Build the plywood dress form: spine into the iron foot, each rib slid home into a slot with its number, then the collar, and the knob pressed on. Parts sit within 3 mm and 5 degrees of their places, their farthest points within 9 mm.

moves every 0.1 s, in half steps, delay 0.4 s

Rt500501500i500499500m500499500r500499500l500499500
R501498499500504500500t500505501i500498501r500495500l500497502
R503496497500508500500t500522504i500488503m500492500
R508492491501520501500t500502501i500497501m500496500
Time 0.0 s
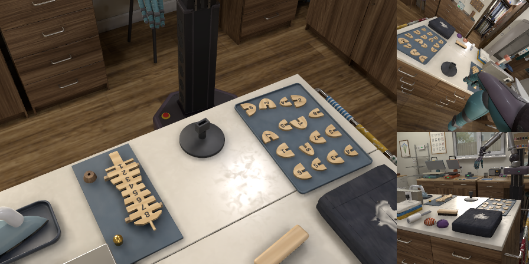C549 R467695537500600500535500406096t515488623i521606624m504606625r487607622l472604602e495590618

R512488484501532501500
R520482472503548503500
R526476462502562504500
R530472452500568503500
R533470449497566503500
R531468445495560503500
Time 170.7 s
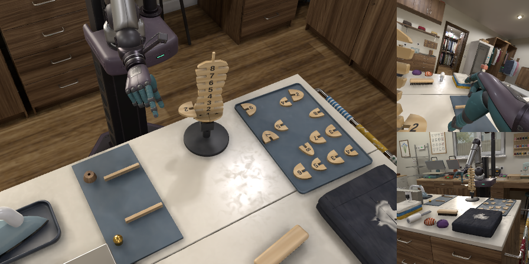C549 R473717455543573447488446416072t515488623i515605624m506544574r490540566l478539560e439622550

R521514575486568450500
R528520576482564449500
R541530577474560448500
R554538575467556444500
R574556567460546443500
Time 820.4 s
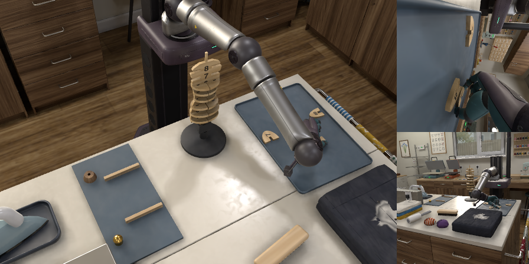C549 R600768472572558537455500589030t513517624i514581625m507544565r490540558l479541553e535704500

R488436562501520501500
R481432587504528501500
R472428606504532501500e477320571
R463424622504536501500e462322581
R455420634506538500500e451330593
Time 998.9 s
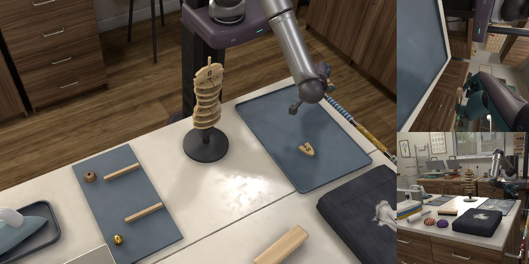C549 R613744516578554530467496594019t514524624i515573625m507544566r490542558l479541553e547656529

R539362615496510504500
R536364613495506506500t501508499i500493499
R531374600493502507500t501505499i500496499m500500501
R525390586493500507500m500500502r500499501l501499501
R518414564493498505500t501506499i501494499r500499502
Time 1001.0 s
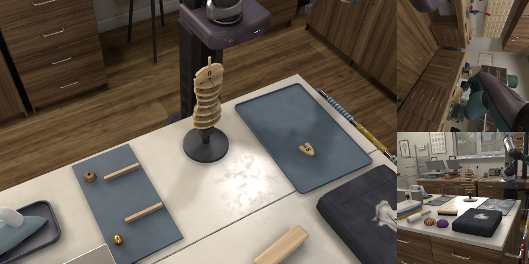C549 R625691557579560516481498598019t514525624i515573625m506544567r490542559l479541554e534624577

B499452499
B500447499
B500442499
B500438499
B499435498
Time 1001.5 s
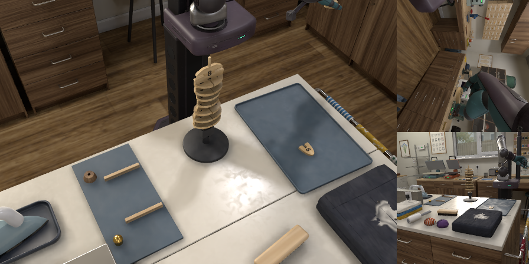C549 R609691547579560516481499598019t514525624i515573625m506544567r490542559l479541554e518624568

B499432498
B499430498
B500427499
B500425498
B499424498
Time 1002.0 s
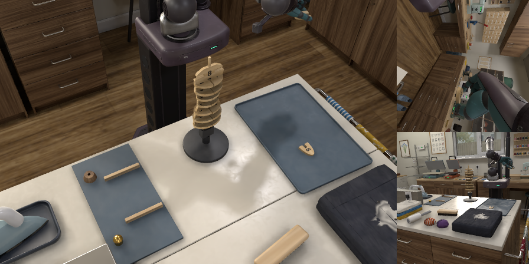C549 R581691530579560516482498598019t514525624i515573625m506544567r490542559l479541554e492624552

B499423498
B499423499
B500423498
B499424498
B499425498
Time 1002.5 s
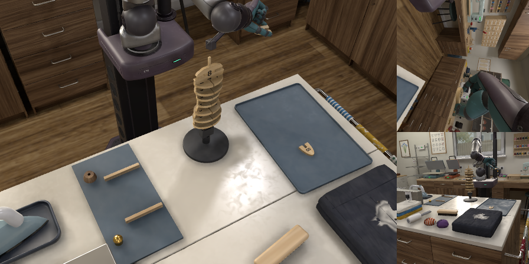C549 R547691510579560515482498598019t514525624i515573625m506544567r490542559l479541554e459624533

B499427499
B500429498
B500432498
B500435498
B499439499
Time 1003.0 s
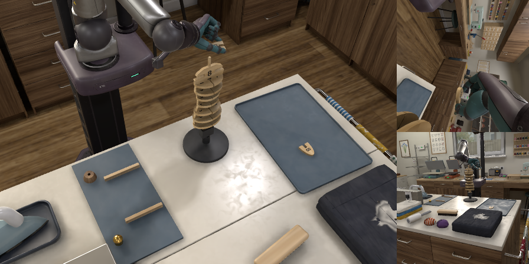C549 R512691490579560515483498599019t514525624i515573625m506544567r490542559l479541554e424624514

B499442499
B499447499
B500451499
B500456499
B500461499
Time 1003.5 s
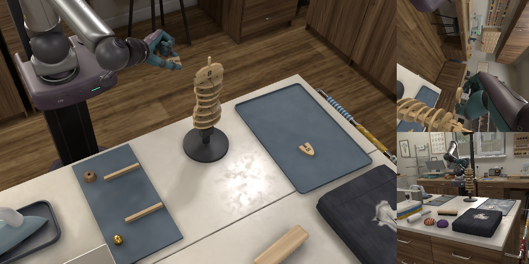C549 R485691474579559514483498599019t514525624i515573625m506544567r490542559l479541554e393624496

B500467499
B500473499
B499479499
B499485500
B500491500
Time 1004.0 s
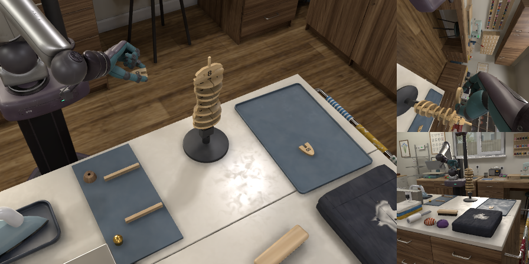C549 R461691461579559514484498599019t514525624i515573625m506544567r490542559l479541554e371624484

hold
hold
hold
hold
hold
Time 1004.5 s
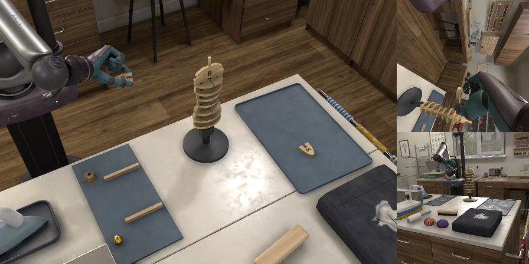C549 R453691457579559514484498599019t514525624i515573625m506544567r490542559l479541554e362624479

R504498498500496500500
R517498496500492500500
R538496491500482500500
R560494487500472500500
R588496477499460499500
R610498470500450497500
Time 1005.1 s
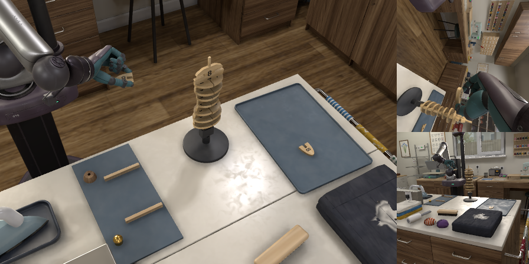C549 R454691457579560514484499599019t514525624i515573625m506544567r490542559l479541554e362624479

R626504473501450493500
R629508482504454490500
R616510499504466490500t498506499i501493500
R597508515502478491500t499507498i502492499m500500499r500500499
R569504522t500508498i502491499m500500498r500501498l500500499
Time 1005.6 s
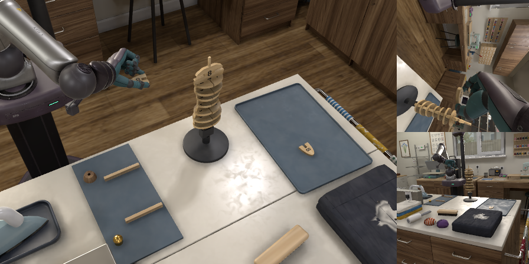C549 R466690454575560529465499594019t514525624i515573625m506544567r490542559l479541554e372630464

R544500520i501493499
R523498513t501505499i500496499
Ri500495499m500500501r500499501
Rl500500501
hold
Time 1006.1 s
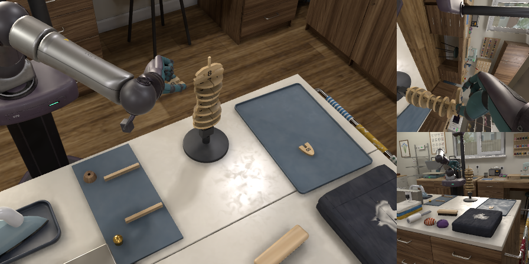C549 R487692454569555547444499583019t512525624i516572625m506544566r490542558l479541553e393646450

hold
R500498503500502500500
R506498505500504503500
R513498509503508505500
R518498510505510507500t502505499m500500501r500500501
R519498512505508507500
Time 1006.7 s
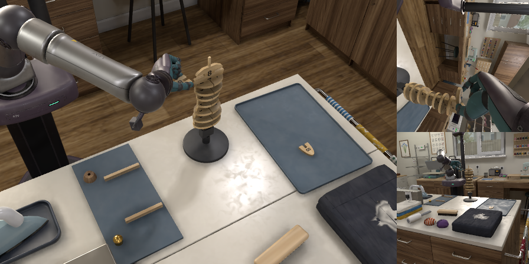C549 R491692456569555547444500583019t513525624i516573625m506544566r490542559l478541553e395648450

R519498512503506505500
R518498513
R516498512500502503500
R513496512497502503500
R510496509
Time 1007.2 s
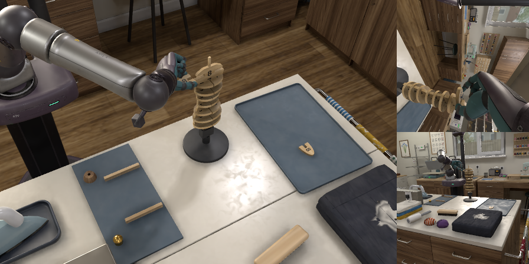C549 R494692457569556545448496585019t514525624i516573625m506544567r490542559l478541554e397648451

R506496508497500503500
hold
hold
hold
hold
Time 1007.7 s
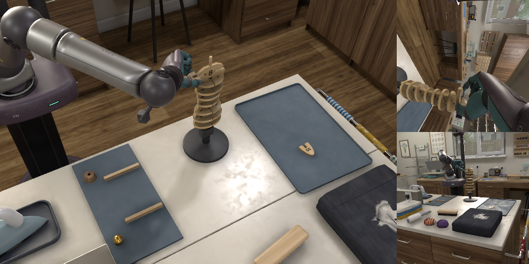C549 R497692459569558543450495586019t514525624i516573625m506544567r490542560l478541554e399649452

R500500503
R502500504
hold
Rt501507499i500493499m500500499r500500499
R500498503t501508499i500492499m500500498l501500499
Rt501509499i500491499r499501498l500501498
Rt501510498i501490498m500500498r499501498
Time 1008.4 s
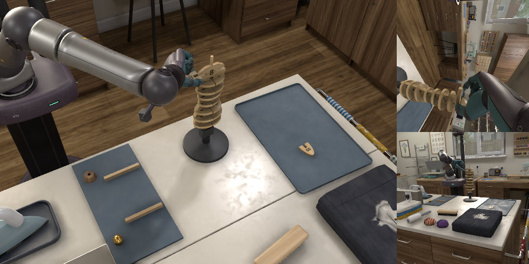C549 R498692459568559543449495586019t514525624i516573625m506544567r490542560l478541554e400650452

Rt501511498i501489498m500500498r500501498
hold
hold
R496502502508500488500l500500499
R496504502514500478500
R494504500516500476500e479504476
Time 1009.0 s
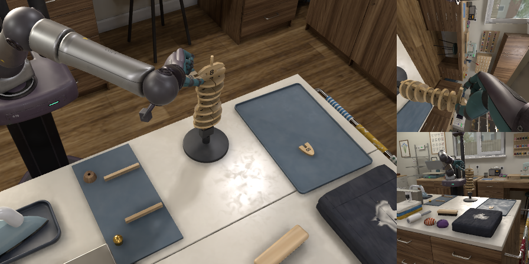C549 R498692460568559543449495586019t514525624i515572625m506545564r490543557l478542552e400650452

Rt500509498i501492499
Rt500503500i500497500
Rt500499500i500501500
Rt500497500i500503500
Rt500495500i500505500
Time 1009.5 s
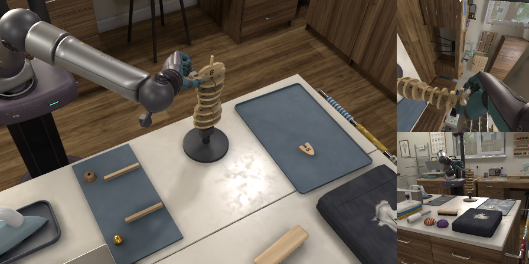C549 R498692459573550547449494586019t514525624i515572625m506544563r490543556l478542551e399650450

Rt501491500i501507500m500499505r500499502l501498502
Rt501493500i501503500m500500506r500498507l501498505
Rm500500506l500499504
Ri500499500m500500506r500499503l500500502
Rr500500502l500500503
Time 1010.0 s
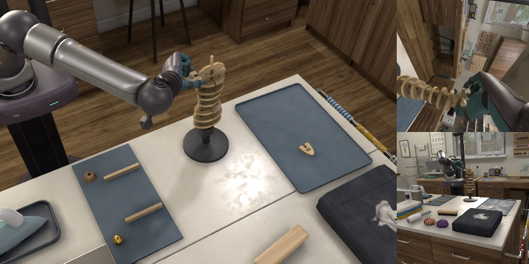C549 R498692460574548547449494586024t514521624i514576625m506544563r490543556l478542551e398650449

Rt500494500i500505500m500500503r500500502l500501503
R488496495t500483500i500517500l500500503
R475496489t500475499i500523499r500500502
R453494474500502500500t500480498i500518498l501499502
R430492461503506503500i500510498l501499501
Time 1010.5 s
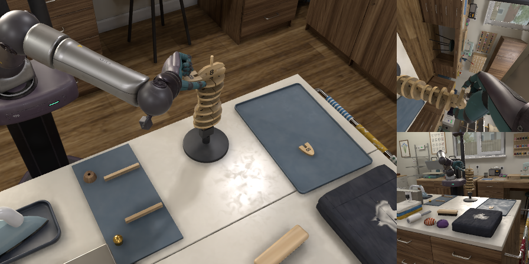C549 R498692460574548547449494586032t515514624i515579625m506544573r490541563l478540557e397650449

R405492453511522512500
R388494448520538520500
R381496447528552528500e394436523
R380498448534558531500e393440533
R381500450539562532500
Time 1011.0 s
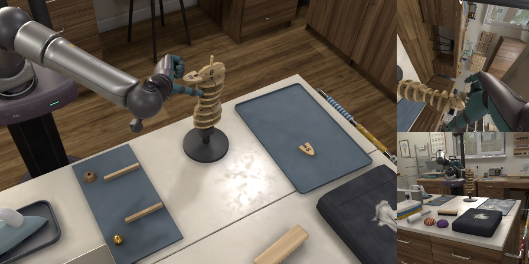C549 R492691456574548546450494587071t515488623i515605624m506544574r490540566l479539560e394648448

R383500451540564530500
R384500452544564529500
R384500452545562527500
R385500451548562524500
R385500451548562521500
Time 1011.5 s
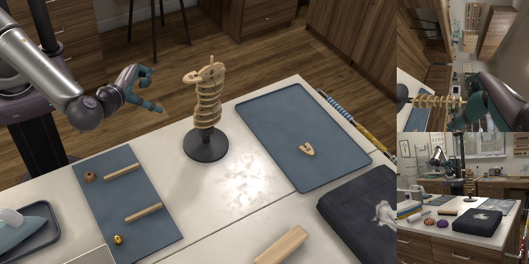C549 R470691445578555530485469594072t515488623i515606624m506544574r490540566l479539560e375636453

R385500451551562519500
R384502452550562516500
R384502452553562513500
R384502452554560508500
R384502452555560504500
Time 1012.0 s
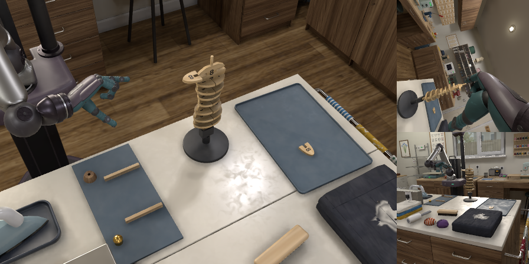C549 R448692435578561515530444577072t515488623i515606624m506544574r490540566l479539560e362628464

R383502451555560501500
R383504451555560498500
R383504451555560496500
R383504451556560491500
R381504450555558487500
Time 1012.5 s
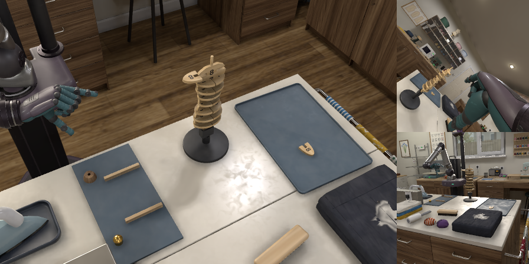C549 R429692426577563506556427540072t515488623i515606624m506544574r490540566l479539560e355625474

R378504450554558484500
R378506450553558480500
R377506451553558477500
R378506453551558473500
R378506453548558470500
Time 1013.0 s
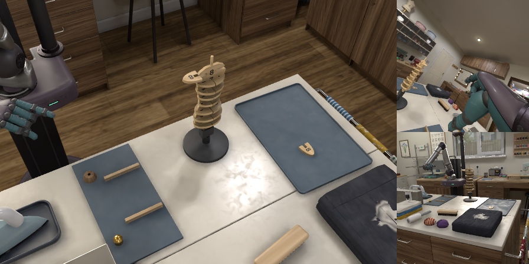C549 R404693415581559497557420483072t515488623i515606624m506544574r490540566l479539560e352624479

R378508453546560466500
R377508451543560464500
R378508453543560461500
R378508453540558458500
R378508453537558455500
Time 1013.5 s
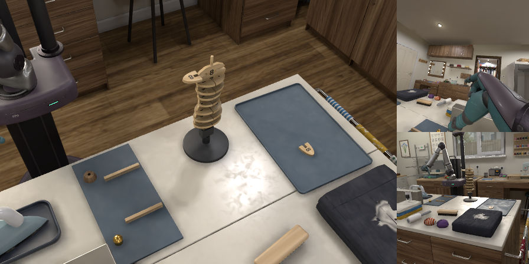C549 R381694405586548483529427439072t515488623i515606624m506544574r490540566l479539560e349624479

R377508454533558454500
R380508454530558452500
R381508455526560450500e483504492
R383508457523560448500
R386508457520560448500
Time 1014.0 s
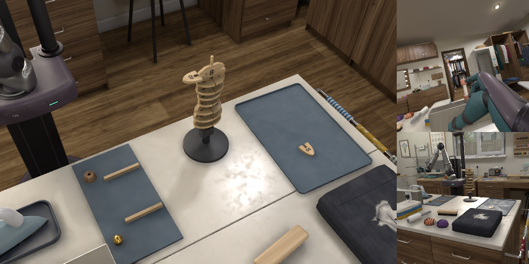C549 R358695395586532460483445418072t515488623i515606624m506544574r490540566l479539560e346624478

R390508458517558448500
R402508463513552453500
R416506468508544459500
R438504476504534469500
R458502484503524479500
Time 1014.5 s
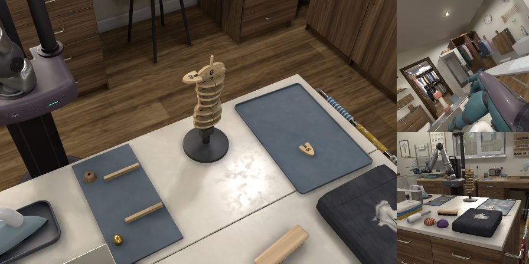C549 R335695385573514433438472427072t515488623i515606624m506544574r490540566l479539560e343625476

R477500490501514487500
R488500495501508493500
hold
hold
hold
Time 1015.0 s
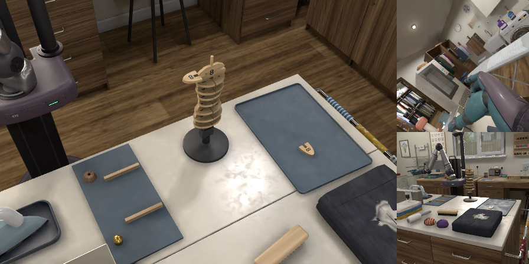C549 R320696379556502417417493444072t515488623i515606624m506544574r490540566l479539560e342626473

hold
hold
hold
R503498503
hold
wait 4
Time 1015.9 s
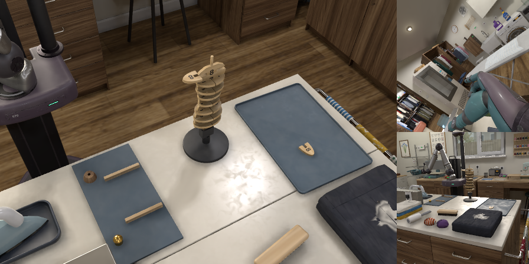C549 R319696378554501416416495446072t515488623i515606624m506544574r490540566l479539560e342626473

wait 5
B500503500
B500509500
B500515500
B500521500
B500527499
B500533499
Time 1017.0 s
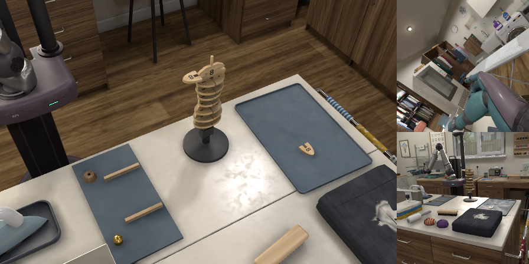C549 R320696378554501416416495446072t515488623i515606624m506544574r490540566l479539560e343626474

B500537499
B500542500
B500547500
B500552499
B500556499
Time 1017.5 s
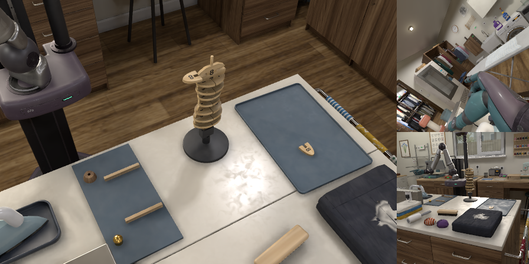C549 R331696385554501416416495447072t515488623i515606624m506544574r490540566l479539560e353626479

B500560499
B500564499
B500567499
B500570499
B500572499
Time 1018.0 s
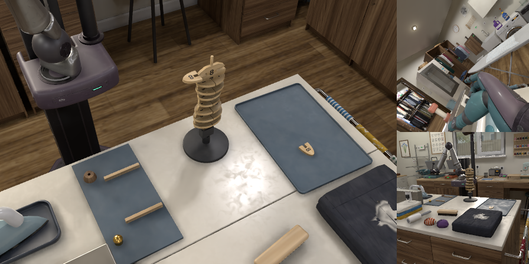C549 R354696398553501415416495447072t515488623i515606624m506544574r490540566l479539560e375626492

B500574499
B500576499
B500577499
B500577499
B500577499
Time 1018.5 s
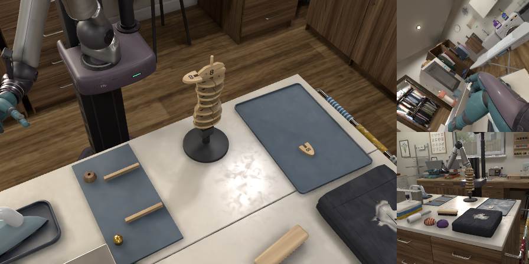C549 R385696415553501415415495447072t515488623i515606624m506544574r490540566l479539560e406626509

B501577499
B501577499
B500575499
B500573499
B500571499
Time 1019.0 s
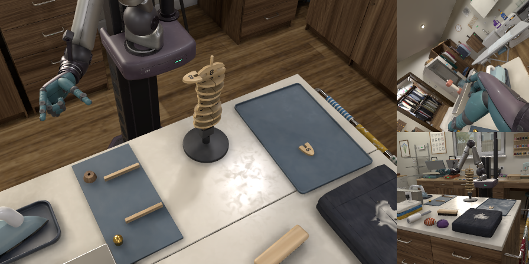C549 R420696435553501415415495447072t515488623i515606624m506544574r490540566l479539560e441626528

B500568499
B500565499
B500562499
B500559499
B500554499
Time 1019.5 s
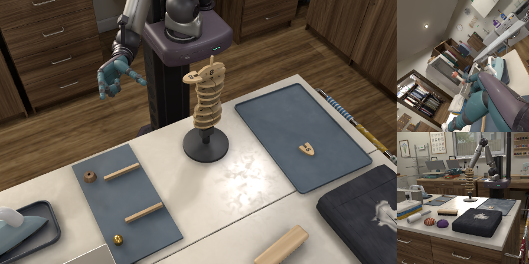C549 R454696453552501415415495448072t515488623i515606624m506544574r490540566l479539560e475626546

B500549500
B500545500
B500540500
B500535499
B500529499
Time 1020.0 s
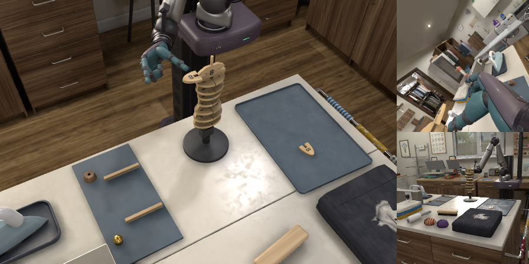C549 R481696468552501415415494448072t515488623i515606624m506544574r490540566l479539560e503626561

B500523499
B500517500
B500511500
B500506500
hold
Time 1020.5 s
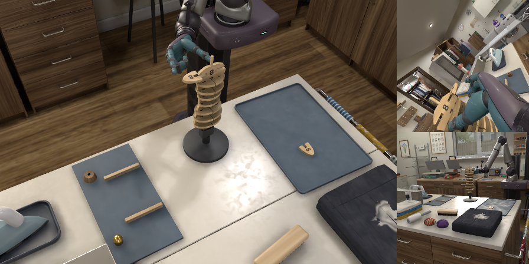C549 R497696476552501414415494448072t515488623i515606624m506544574r490540566l479539560e520626571

hold
hold
hold
hold
hold
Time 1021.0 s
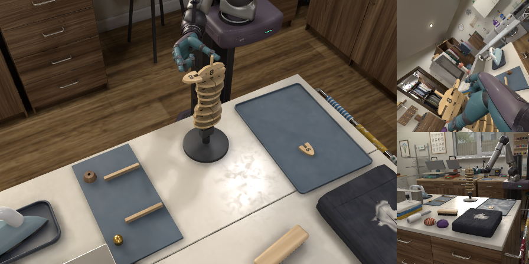C549 R501696478552501414415495448072t515488623i515606624m506544574r490540566l479539560e525626573

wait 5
R498500496
R496500486499498499500
R491500474500496497500
R488500462501496496500
R487500464503496497500
R489500471501496499500
R493498483
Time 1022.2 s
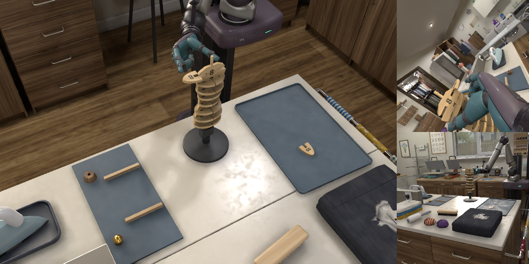C549 R500696477552501415415495448072t515488623i515606624m506544574r490540566l479539560e525626572

R497500492
hold
hold
hold
hold
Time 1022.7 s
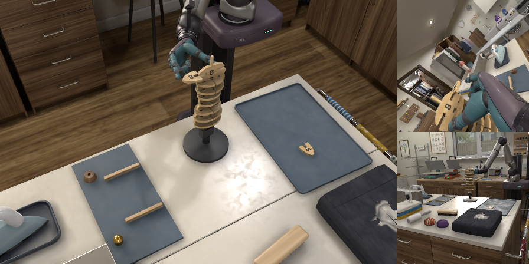C549 R498696471555501416416496445072t515488623i515606624m506544574r490540566l479539560e523628569

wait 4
Rt500499500i501502500m500500502
Rt501493497i502509496m499506512r499501505l500500502
Rt499485492i504516491m497530536r498511532l500501518
Rt500481487i505520486m497559537r496547548l496524542
Rt500484487i504514489m499570520r497579533l490564536
Rt502490491i502510490m500557497r499576504l490578506
Rt500496496m501530492l494556484
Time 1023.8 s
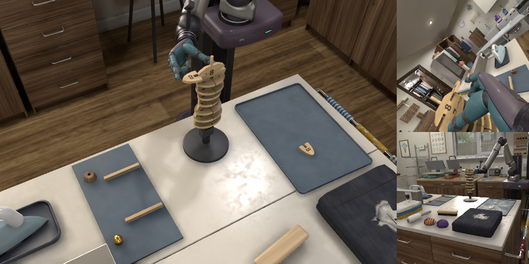C549 R498696471555501416416496445076t515485622i516607623m506545578r490541567l479539560e523628568

Rr501516492l500526482
Rt499501501i500499501m500501501r501502499l502507493
R504498498t500503501i500496502m500499500r500498502
R510498492t500510506i500492504m500496501r500498502
R516496485499500501500t500504503i500497502m500499501
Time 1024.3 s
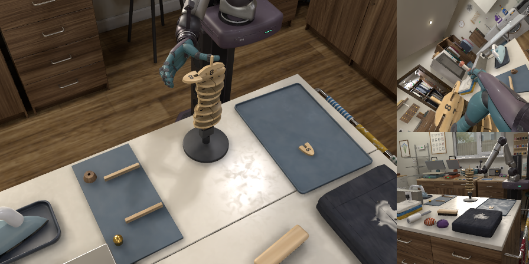C549 R498696471555500416416496445096t516464607i521629608m504627610r487626607l469615593e523628568

R524496476497500503500t500510506i500495503m500497502
R530496470496500504500t501517509i500491505m500495503
R532496464495500506500t500500501i500501500m500500501
R529496467t500489494i500507497
R525496472496500504500t500487493i500505498m500502500r500499501l499502498
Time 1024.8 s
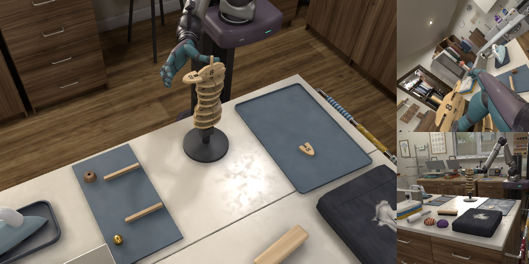C549 R499696470555500416416496445096t515470611i521624611m504627610r487627607l470622586e523628568

R515496481499500501500t500496498r500498502l501499502
R501498487501500499500t500504503i500497502m500498501r500496503l501496505
R493498493503500497500t500502502i500499501m500499501
R491498495504500498500t500503502i500498501m500498500r500495504l501495505
R496498496i500498501m500499500
